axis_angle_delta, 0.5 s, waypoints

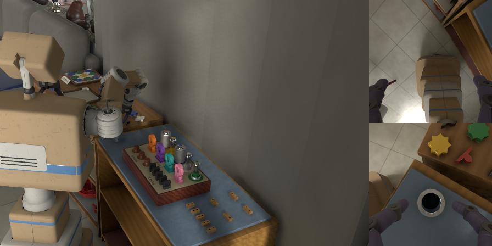R 566 -204 107, 18 34 -92, 87 -49 0, 66, tips 0 -42 146, 0 41 146. L 404 70 255, 0 0 -100, 0 -100 0, 126, tips 0 75 146, 0 -74 147. Base. Camera -1255 -582 1079, 89 2 -46, 5 -100 6

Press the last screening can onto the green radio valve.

right position: 0.2 0.1 -0.4; rotation: 0.32 -0.43 0.85 0.8; gripper: 6.7; thumb: 0.0 0.0 0.0; index: 0.0 0.1 0.0
left position: 0.0 0.0 0.0; rotation: 0.19 0.98 0.09 0.1
base: 0.0 0.0 0.0
